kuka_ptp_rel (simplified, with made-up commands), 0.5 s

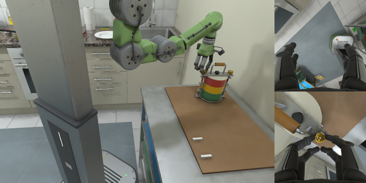R joints 26 -5 80 38 120 148 -74, 487 -395 188, 0 0 -100, -98 20 0, 26, tips 18 -21 147, 18 21 146, -18 7 142, -18 -9 143. L joints 49 -29 92 55 71 -160 112, 325 477 195, 0 0 -100, 0 -100 0, 126, tips 18 74 147, 18 -74 147, -18 -74 147, -18 74 147. Torso joints 805. Base. Camera -460 -579 629, 70 44 -56, 55 -83 3

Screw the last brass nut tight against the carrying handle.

R: PTP_REL {A1 1.84, A2 -5.21, A3 7.93, A4 -4.69, A5 3.67, A6 -4.56, A7 -60.07}
R: GRIP(32.0)
R: SET_thumb({thumb_x 0.0, thumb_y -2.8, thumb_z -0.9})
R: SET_index({index_x 0.0, index_y 1.8, index_z 0.1})
R: SET_middle({middle_x 0.0, middle_y 14.5, middle_z 3.8})
R: SET_ring({ring_x 0.0, ring_y -11.4, ring_z 3.5})
L: PTP_REL {A1 -0.02, A2 0.01, A3 0.06, A4 -0.07, A5 0.02, A6 -0.03, A7 0.04}
